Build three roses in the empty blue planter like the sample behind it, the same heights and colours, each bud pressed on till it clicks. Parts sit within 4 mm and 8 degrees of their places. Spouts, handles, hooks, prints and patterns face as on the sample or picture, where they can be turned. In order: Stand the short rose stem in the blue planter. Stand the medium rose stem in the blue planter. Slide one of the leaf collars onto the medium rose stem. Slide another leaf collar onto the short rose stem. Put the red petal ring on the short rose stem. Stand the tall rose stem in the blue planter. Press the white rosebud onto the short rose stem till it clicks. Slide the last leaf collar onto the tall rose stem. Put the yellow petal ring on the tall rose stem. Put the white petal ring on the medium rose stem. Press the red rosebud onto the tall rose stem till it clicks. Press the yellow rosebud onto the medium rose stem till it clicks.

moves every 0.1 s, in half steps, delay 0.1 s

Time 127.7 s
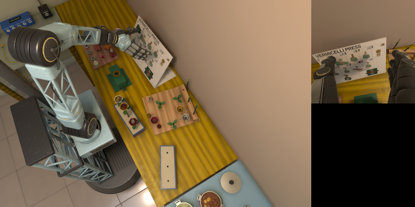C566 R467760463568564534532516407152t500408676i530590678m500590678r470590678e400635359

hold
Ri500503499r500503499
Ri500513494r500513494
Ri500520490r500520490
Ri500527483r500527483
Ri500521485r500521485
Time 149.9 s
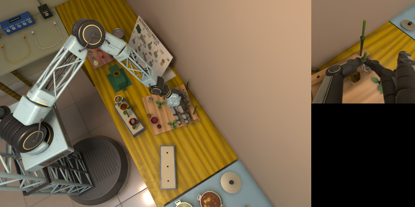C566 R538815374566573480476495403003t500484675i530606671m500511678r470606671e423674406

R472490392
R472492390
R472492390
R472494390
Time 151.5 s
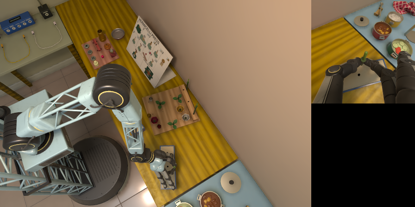C566 R513813279565573480476495403003t500484675i530606671m500511678r470606671e462652327

R484510436
R490510458
R494510474
R496506488
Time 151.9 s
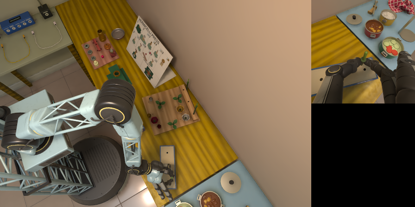C566 R510815270565573480476495403003t500484675i530606671m500511678r470606671e464654319

hold
hold
hold
hold
hold
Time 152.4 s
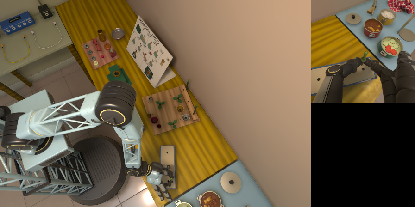C566 R510816269565573480476495403003t500484675i530606671m500511678r470606671e465655317

hold
R498500500
R494500498
R490500498
R488502498
R488502498498500500500
R488504498
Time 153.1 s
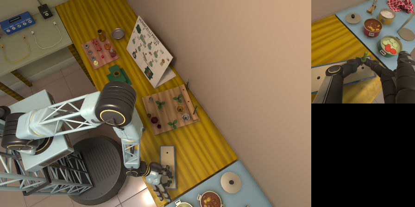C566 R508816268565573480476495403003t500484675i530606671m500511678r470606671e465655317

R490506500
R490508500
R494508498
R496510498
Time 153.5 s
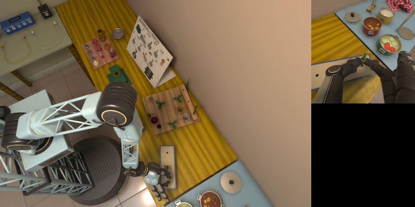C566 R506817268565573480476494403003t500484675i530606671m500511678r470606671e466657317

R498510500
R498508500e504510508
R500506500
R500506502
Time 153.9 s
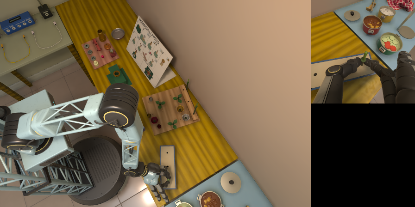C566 R505819268565573480476494403003t500484675i530606671m500511678r470606671e467659317

R500508500
R500508500
R500508500
R500508500
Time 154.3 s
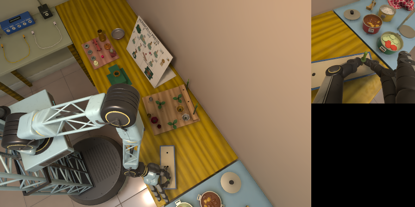C566 R505821268565573480476494403003t500484675i530606671m500511678r470606671e468661318

R500510500
R500512500
R500512500
R500512500
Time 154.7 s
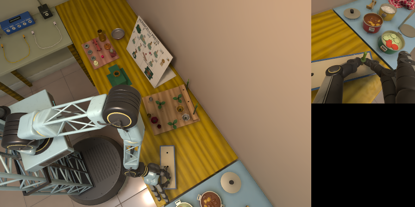C566 R505823268565573480476494403003t500484675i530606671m500511678r470606671e468663317

R500510500
R500510500
R500512500
R498512500
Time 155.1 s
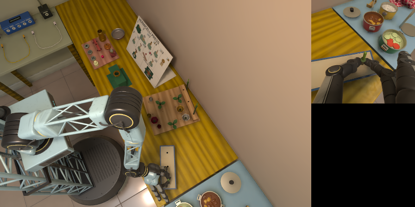C566 R506825268565573480476494403003t500484675i530606671m500511678r470606671e470666317

R498510500
R500508500
hold
R500504500
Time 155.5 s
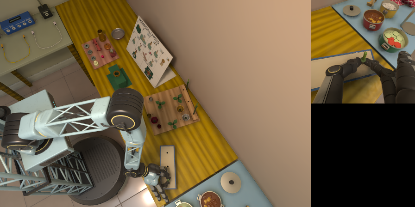C566 R505827268565573479476494403003t500484675i530606671m500511678r470606671e470667317

R500504500
R500504502
R500500500
hold
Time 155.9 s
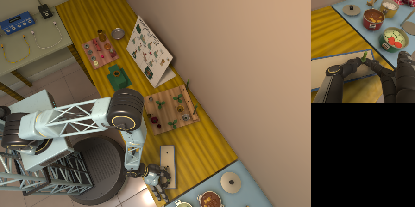C566 R505828268566573479476494403003t500484675i530606671m500511678r470606671e471668317

R500500500
hold
hold
hold
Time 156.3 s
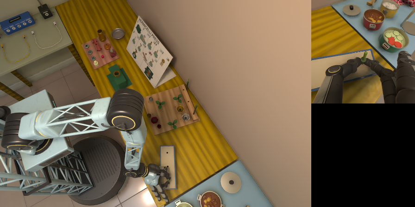C566 R505828268565573480476494403003t500484675i530606671m500511678r470606671e470668317

R500498502t500507497i500501499m500487494r500501499
Rt500502499m500495498
Rt500499500i500501500m500501500r500501500
hold
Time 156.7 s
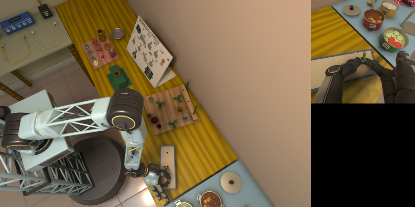C566 R505828268565573480476494403005t500483675i530604673m500512678r470604673e470668317

R496494502
R490488502t500499500
R480478506t500497500i500499501m500502500r500499501
R472470512t500493500i500505497m500508499r500505497
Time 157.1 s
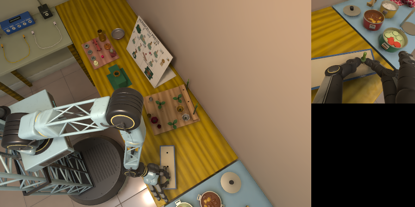C566 R504826268565573480476494403007t500482676i530606671m500513678r470606671e470666317

R470458532500498502500t500490500i500512492m500511500r500512492
R472450554t500489500i500508494m500512500r500508494
R484448576500496500500i500506495r500506495e466444562
R498450592500494500500t500497500i500505496r500505496e460446572
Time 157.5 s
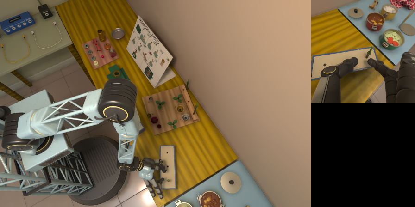C566 R498817277565573480477494403029t500472676i530613667m500525678r470613667e466657321

R510456600500490500500i500507495r500507495e460448570
R516462602500488500500e460454564
R520466602500486500500i500505496r500505496e460458558
R522470602502486500500i500507494r500507494e460462554
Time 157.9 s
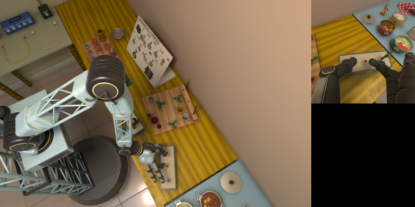C566 R500808298566573485485494401034t500470676i530618663m500527678r470618663e457646336

R526470602502486500500
R528472604500486500500
R528474604500486500500
R530476604502486500500
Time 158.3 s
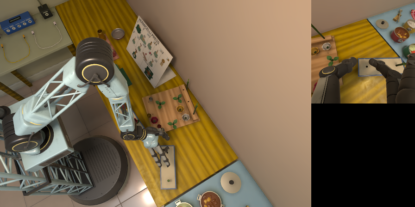C566 R506802320568573492495494400034t500470676i530624658m500527678r470624658e448639347

R530478602502486500500e466482542
R534478602500484498500e468488544
R532480604500486498500e470490540
R532482602502486498500e474494536
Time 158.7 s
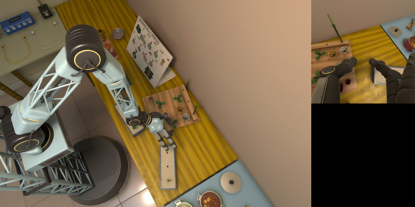C566 R513797342568573500505495400034t500470676i530624657m500527678r470624657e441635356

R534484602502486498500
R534484602500486498500
R536486604500486498500
R536486602502486498500
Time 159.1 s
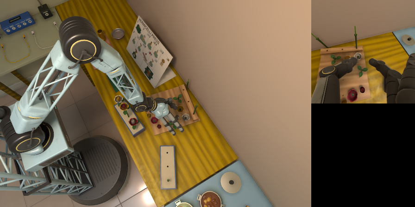C566 R520794364569572507515495401034t500470676i530624657m500527678r470624657e436634365

R536488600502486498500
R536490600500486498500e488514534
R536494602500486498500e490520538
R536494604502486496500e494524534
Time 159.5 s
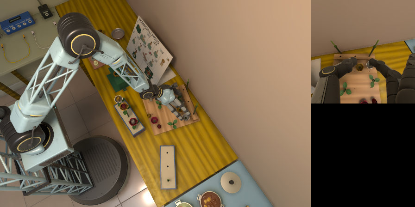C566 R529791389568571515526495404034t500470676i530624657m500527678r470624657e432638373

R538498602502486496500
R538502598502488498500
R536508596502490498500
R532514586500492498500
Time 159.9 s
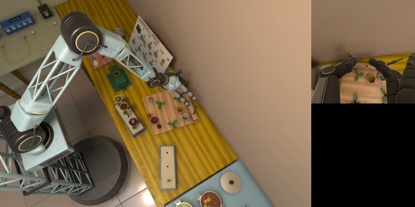C566 R536791408568570521534495406034t500470676i530624657m500527678r470624657e432642378

R526520568500496498500
R518524552
R512524530
R506520514
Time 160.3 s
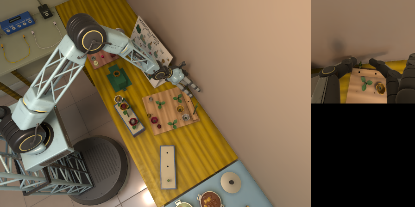C566 R541796422568570523536495407034t500470676i530624657m500527678r470624657e432651386

R502512502
hold
R500498500
hold
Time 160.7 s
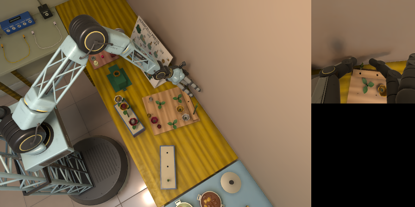C566 R541798423568569523536495407034t500470676i530624657m500527678r470624657e433654387

hold
hold
hold
R500510498
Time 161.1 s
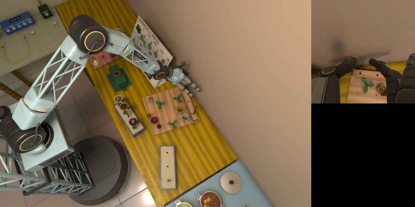C566 R541798423568569523536495407034t500470676i530624657m500527678r470624657e433654387

R500522498
R500540498e512530508
R500554500t500501500m500498500e516542512
R500564500t500505500m500495500e520552514
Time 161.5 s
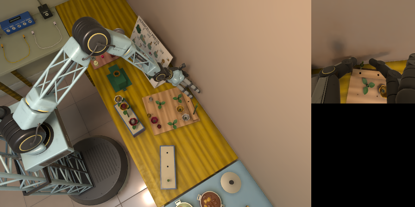C566 R541804422568570523536495407033t500470676i530624657m500527678r470624657e434657388

R500566500e520554512
R500558500t500504500m500495500e516548510
R498544498t500501500m500498500e512536506
R498528498t500504499i500499501m500493498r500499501e508524504
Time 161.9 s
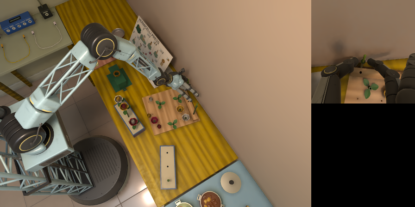C566 R542818423568569523536495407023t500475676i530624657m500521678r470624657e439670391

R500518500t500502500i500500499m500498500r500500499e506516502
R500510500t500504500m500496500e504510502
R500506500t500504501m500497501e502504500
Rm500496501e500502500
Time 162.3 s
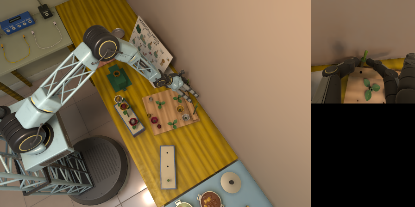C566 R542821423568569523536495407016t500478675i530620661m500518678r470620661e439672392

Rt500504500m500496500
Rt500505500m500495500
Rt500505500m500495500
Rt500505500m500495500
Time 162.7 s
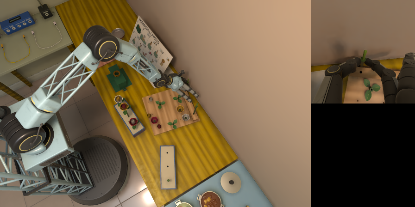C566 R542821423568569523536495407006t500483676i530619662m500513679r470619662e440672392

R500498500t500503499i500505496m500495498r500505496
R500490500t500506497i500502498m500489494r500502498
R500478500t500510495i500497502m500482491r500497502
R500460498t500511495i500493505r500493505
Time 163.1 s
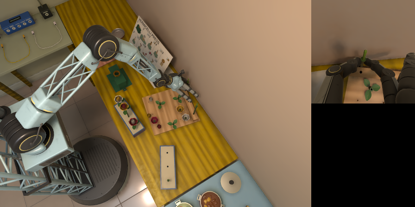C566 R542820423568569523536495407004t500484676i530619662m500511678r470619662e439672391

R500446498t500511495i500494505r500494505
R500440496i500497502m500483492r500497502e484452490
R498442494i500499501r500499501e482452490
R498456494e486462490
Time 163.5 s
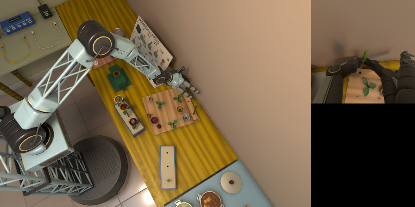C566 R541808422568569523536495407003t500485675i530609669m500511678r470609669e437663389

R498472492i500497502r500497502e492478494
hold
R500496498
hold
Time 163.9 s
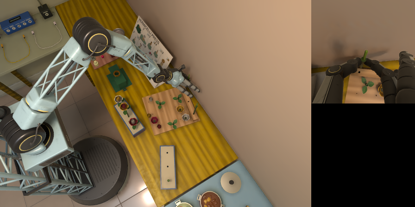C566 R541803421568569523536495407003t500485675i530607671m500511678r470607671e435657388

R500498500
hold
hold
hold
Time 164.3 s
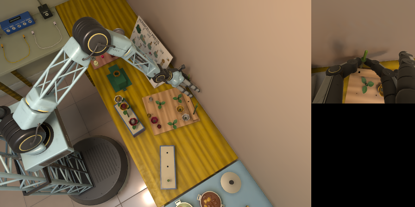C566 R541803421568569523536495407003t500485675i530607671m500511678r470607671e435657388

hold
hold
R498490496
R496478488500502500500
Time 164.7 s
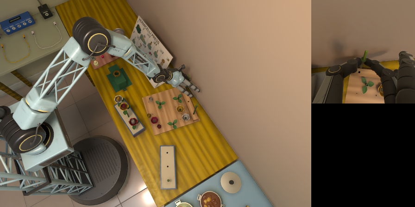C566 R541803421568569523536495407003t500485675i530607671m500511678r470607671e435657388

R492462472
R486452456500504500500
R482450432500508500500
R476454414500510502500
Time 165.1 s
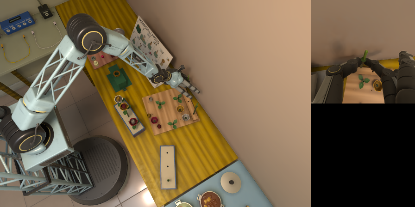C566 R538793411569569520533495406003t500485675i530607671m500511678r470607671e432647383

R472466402500510502500
R472476396500510500500e496454456
R470488394500510500500e502466460
R470494396500510500500e506470458
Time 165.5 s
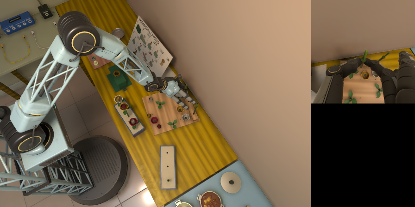C566 R533788393570569516527495404003t500485675i530607671m500511678r470607671e431639375

R470500392500510502500e512478458
R470506392500510502500e514484458
R470510394500510500500e518490458
R470514394498510500500
